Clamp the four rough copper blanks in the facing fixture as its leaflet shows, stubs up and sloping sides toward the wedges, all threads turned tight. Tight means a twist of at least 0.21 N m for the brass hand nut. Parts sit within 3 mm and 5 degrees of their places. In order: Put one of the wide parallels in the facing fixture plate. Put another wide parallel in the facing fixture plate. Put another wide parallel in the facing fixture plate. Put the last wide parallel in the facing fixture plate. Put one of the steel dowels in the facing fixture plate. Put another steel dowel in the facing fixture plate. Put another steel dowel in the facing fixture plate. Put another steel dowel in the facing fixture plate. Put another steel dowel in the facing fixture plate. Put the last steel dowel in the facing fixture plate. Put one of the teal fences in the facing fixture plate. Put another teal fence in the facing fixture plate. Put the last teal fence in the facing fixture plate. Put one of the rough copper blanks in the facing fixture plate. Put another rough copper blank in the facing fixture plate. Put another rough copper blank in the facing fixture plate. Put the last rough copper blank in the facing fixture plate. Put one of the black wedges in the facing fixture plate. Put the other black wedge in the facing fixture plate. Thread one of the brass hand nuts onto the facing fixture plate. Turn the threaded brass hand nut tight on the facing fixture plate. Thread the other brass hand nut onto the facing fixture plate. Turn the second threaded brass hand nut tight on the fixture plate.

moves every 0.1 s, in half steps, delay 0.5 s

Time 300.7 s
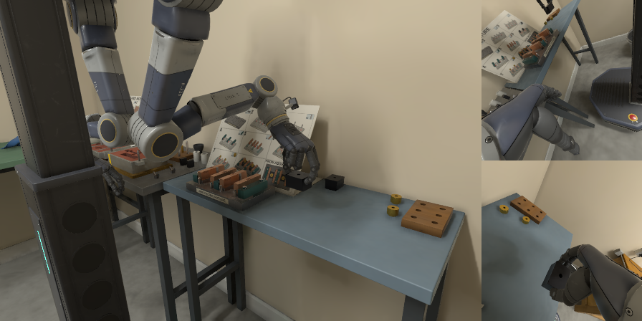C517 R534566429500600500570500429048t515514624i524578625m507578626r490542556l478542551e453531402 L381592474500600500400500499096t515512623i521394624m504394625r487393622l472396602e419535444

R456496540502466500500
R456496540502466502500
R456496540500464502500
R456496540500464500500
R458496540502466500500
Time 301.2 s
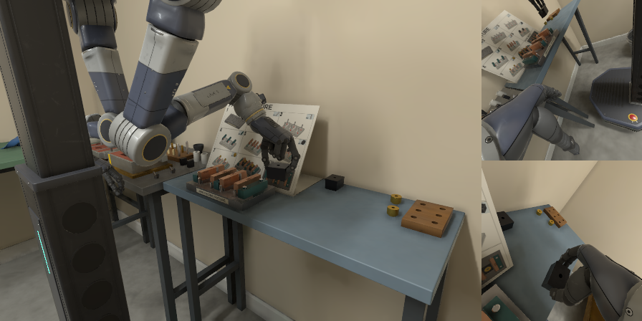C517 R523563441500600499590499456048t515514624i524577625m507577626r490542556l478542551e449530394 L380592474500600500400500499096t515512623i521394624m504394625r487393622l472396602e419535444

R458496540502466500500
R456496540500466500500
R456496540500466500500
R458496540500464500500
R458496540502464500500
